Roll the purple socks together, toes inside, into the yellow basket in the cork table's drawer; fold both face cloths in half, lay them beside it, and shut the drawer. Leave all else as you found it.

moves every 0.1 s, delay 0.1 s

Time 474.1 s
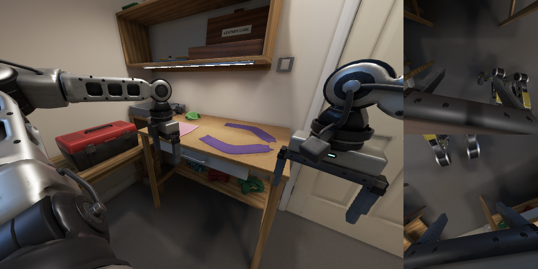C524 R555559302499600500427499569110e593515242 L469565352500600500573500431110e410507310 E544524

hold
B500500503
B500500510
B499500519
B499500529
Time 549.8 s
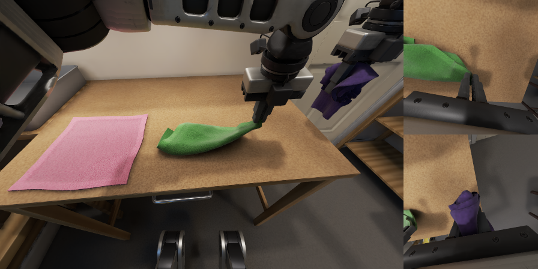C547 R588547334501600500599499511023e618513272 L537556319508599514600492500007e463500299 E500547

L500448514510501493500e489478490
L501448516510500494500e493480489
L502449517511500494500e496482489
L503449518511500494500e498483489
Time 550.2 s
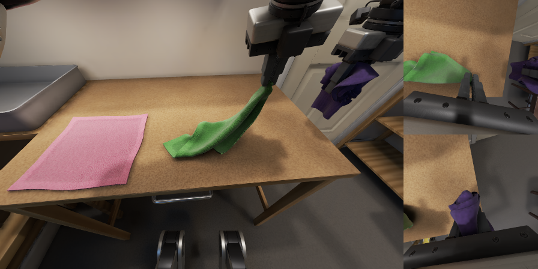C547 R588547334501600500599499511023e618513272 L537534325517594528598483498007e458491295 E500547

L502451518510500495500e499485489
L501454516509500495500e501487490
L500458515508500496500e502489491
L499460515507500496500e504490491
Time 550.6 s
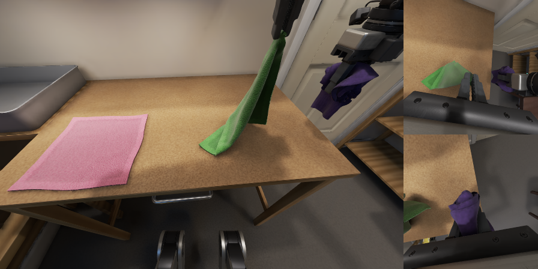C547 R588547334501600500599499511023e618513272 L538513332524588541597476495007e458484290 E500547

L499462514506500497500
L499465513506500497500
L500478508504499498500
L500492503
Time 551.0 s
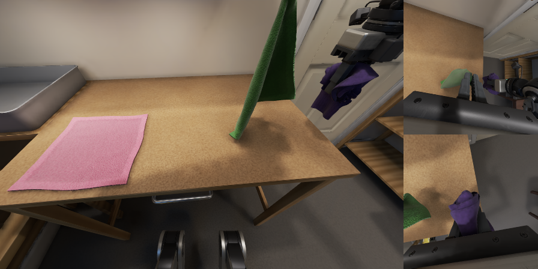C547 R588547334501600500599499511023e618513272 L537498338528583549596472493006e460481286 E500547

hold
hold
hold
hold
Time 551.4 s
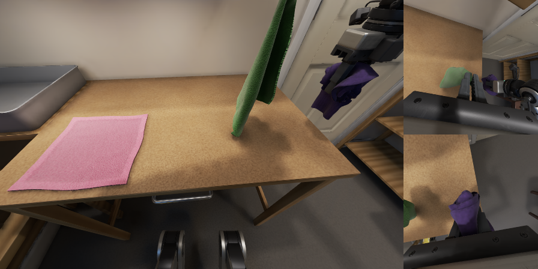C547 R588547334501600500599499511023e618513272 L537497338528582549596472493006e461480286 E500547

hold
hold
hold
hold
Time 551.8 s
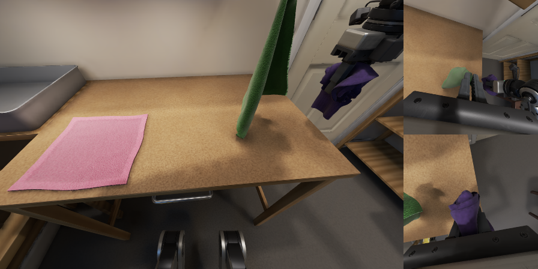C547 R588547334501600500599499511023e618513272 L537497338528582549596472493006e461480286 E500547

hold
hold
hold
hold
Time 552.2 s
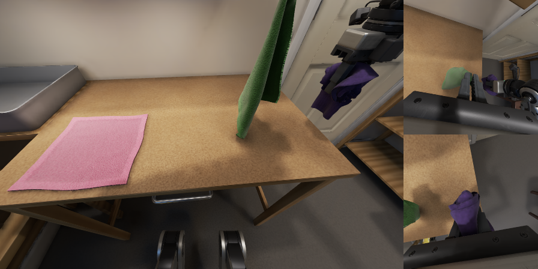C547 R588547334501600500599499511023e618513272 L537497338528582549596472493006e461480286 E500547

hold
hold
hold
hold
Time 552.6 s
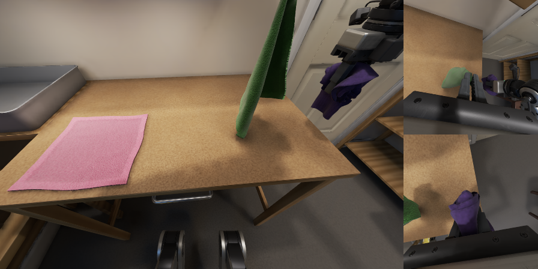C547 R588547334501600500599499511023e618513272 L537497338528582549596472493006e461480286 E500547

hold
hold
hold
hold
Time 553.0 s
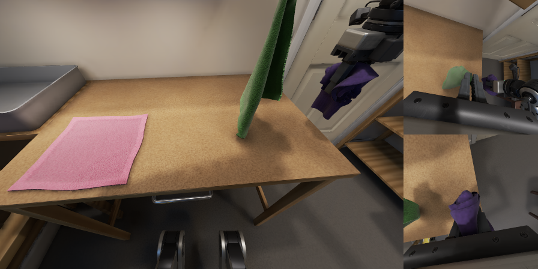C547 R588547334501600500599499511023e618513272 L537497338528582549596472493006e461480286 E500547

hold
hold
hold
hold
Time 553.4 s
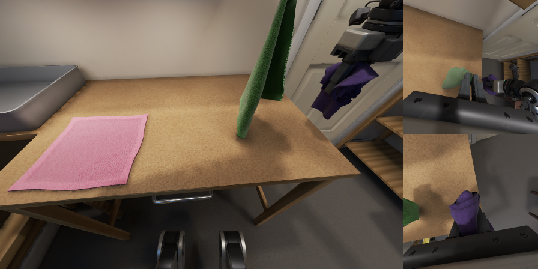C547 R588547334501600500599499511023e618513272 L537497338528582549596472493006e461480286 E500547

hold
hold
hold
hold
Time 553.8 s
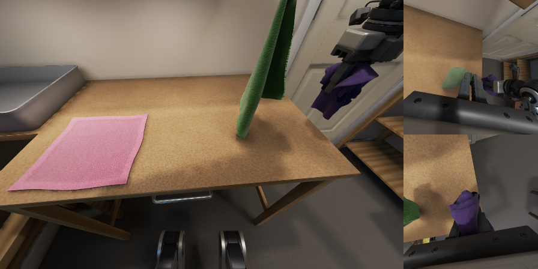C547 R588547334501600500599499511023e618513272 L537497338528582549596472493006e461480286 E500547

hold
hold
hold
hold
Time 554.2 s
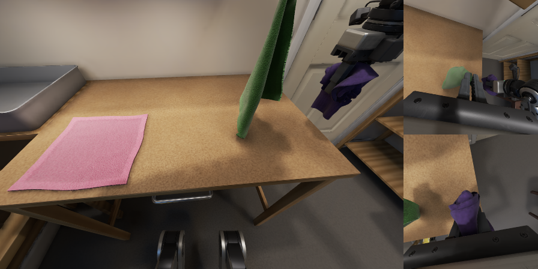C547 R588547334501600500599499511023e618513272 L537497338528582549596472493006e461480286 E500547

hold
hold
hold
hold
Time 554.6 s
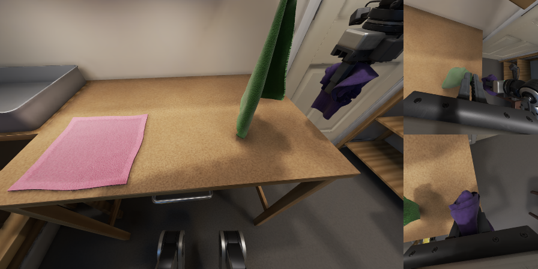C547 R588547334501600500599499511023e618513272 L537497338528582549596472493006e461480286 E500547

hold
hold
hold
hold
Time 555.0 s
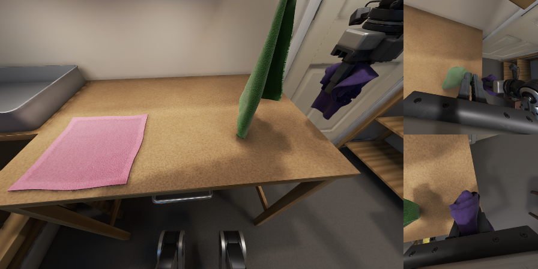C547 R588547334501600500599499511023e618513272 L537497338528582549596472493006e461480286 E500547

hold
hold
hold
hold
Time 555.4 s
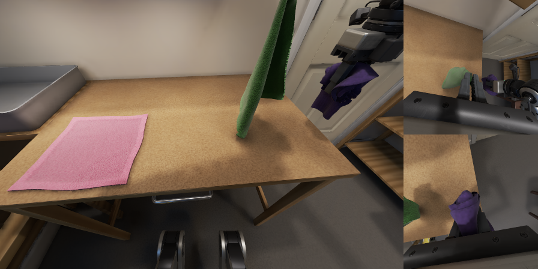C547 R588547334501600500599499511023e618513272 L537497338528582549596472493006e461480286 E500547

hold
hold
hold
hold
